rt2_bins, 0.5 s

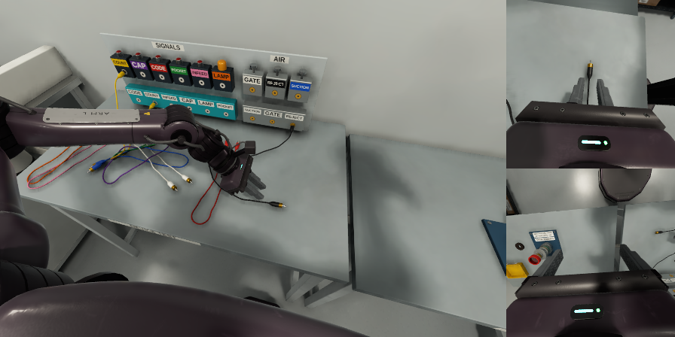R 344 -384 381, 0 0 -100, 0 100 0, 110. L 439 76 72, 2 -64 -76, -100 -3 0, 23. Base. Head 14 52. Camera 127 18 582, 60 15 -79, 24 -97 0

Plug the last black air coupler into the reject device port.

0 128 128 128 128 128 128 0 129 118 116 128 128 125 201 128 128 128 128 128
